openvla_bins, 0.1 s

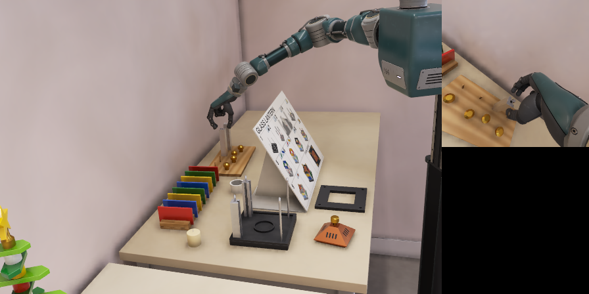R 4 -85 1800, 8 93 36, -97 -1 25, 38, tips 15 20 125, 24 73 125, 6 73 125, -10 40 66, -21 39 60. Base. Camera 714, -9 -93 -36

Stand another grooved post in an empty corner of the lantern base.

128 135 131 128 128 128 101 128 128 128 128 128 128 128 128 128 128 128 128 128 128 128 128 128 128
